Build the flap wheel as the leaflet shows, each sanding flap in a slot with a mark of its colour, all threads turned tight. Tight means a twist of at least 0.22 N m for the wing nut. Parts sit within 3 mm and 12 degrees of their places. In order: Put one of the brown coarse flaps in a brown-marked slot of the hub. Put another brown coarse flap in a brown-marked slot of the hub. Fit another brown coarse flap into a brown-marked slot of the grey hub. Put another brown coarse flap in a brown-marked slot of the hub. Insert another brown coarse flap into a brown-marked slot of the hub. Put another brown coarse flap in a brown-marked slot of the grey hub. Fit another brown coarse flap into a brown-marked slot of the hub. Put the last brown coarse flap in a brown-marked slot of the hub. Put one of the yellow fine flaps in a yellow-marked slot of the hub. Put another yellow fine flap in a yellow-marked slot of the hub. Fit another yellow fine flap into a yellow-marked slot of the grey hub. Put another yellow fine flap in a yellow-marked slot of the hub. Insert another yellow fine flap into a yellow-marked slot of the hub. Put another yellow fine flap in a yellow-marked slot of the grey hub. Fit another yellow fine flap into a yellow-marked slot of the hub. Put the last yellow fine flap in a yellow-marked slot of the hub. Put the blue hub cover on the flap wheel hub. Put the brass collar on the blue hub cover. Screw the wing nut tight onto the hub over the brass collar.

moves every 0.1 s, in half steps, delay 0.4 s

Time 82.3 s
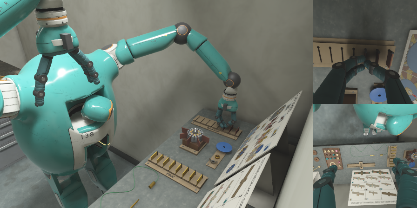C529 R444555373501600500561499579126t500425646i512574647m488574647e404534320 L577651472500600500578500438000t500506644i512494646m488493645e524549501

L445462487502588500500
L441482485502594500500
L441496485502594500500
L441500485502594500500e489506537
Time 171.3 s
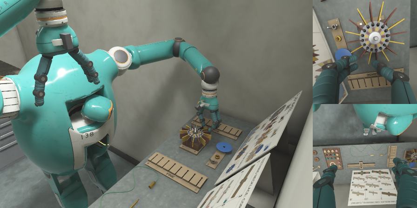C529 R444555373501600500561499579126t500425646i512574647m488574647e404533320 L554640452503600494429507570047t500533646i512468647m488469647e525575524

L535504464504418502500
L527518473502438500500
L518536482502458500500
L509548493502478500500
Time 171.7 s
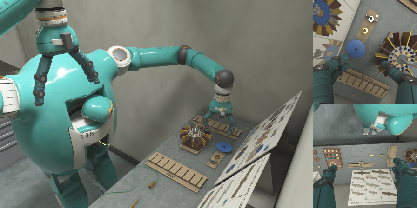C529 R444555373501600500561499579126t500425646i512574647m488574647e404533321 L563640443501600499400501506075t500547645i512455647m488454647e531580511

L504548498
L500536500
L500520500
L500508500
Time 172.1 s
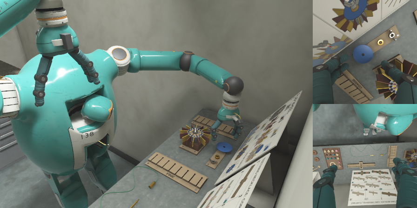C529 R444555373501600500561499579126t500425646i512574647m488574647e404533321 L568647439499600500404500472076t500547645i512455647m488454647e532585504

hold
hold
hold
hold
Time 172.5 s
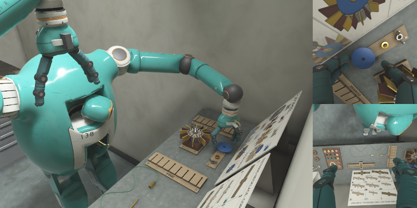C529 R444555373501600500561499579126t500425646i512574647m488574647e404533321 L568652439500600500404500472076t500547645i512455647m488454647e532587503

L504510500
L506518501
L504524500
L502522500
L500516500
L500510500
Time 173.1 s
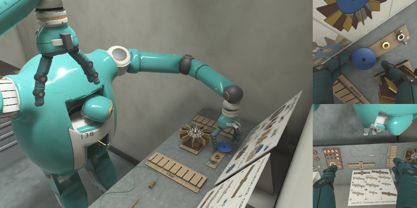C529 R444555373501600500561499579126t500425646i512574647m488574647e404533320 L569654439500600500404500472076t500547645i512455647m488454647e532588503

hold
hold
hold
hold
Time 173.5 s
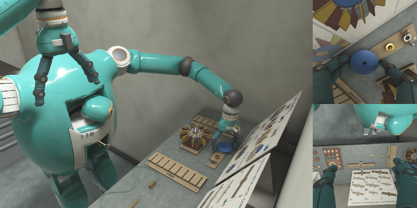C529 R444555373501600500561499579126t500425646i512574647m488574647e404533321 L569657439500600500404500472076t500547645i512455647m488454647e532590503

hold
L500502502t500495500i500505500m500505500
L500504504
Lt500495500i500505500m500505500
L500500502t500495500i500505500m500505500
L500492500t500495500i500505500m500505500
L500484500t500499500i500505500m500505500
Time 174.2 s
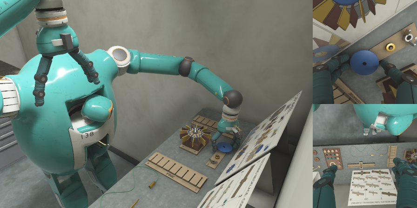C529 R444555373501600500561499579126t500425646i512574647m488574647e404533320 L569658439500600500404500472069t500544645i512458647m488457647e532590503

L500468500t500498500i500502500m500501500
L500456500t500494499i500504499m500503499
L502440498t500489499i500506499m500505499
L498430500t500490499
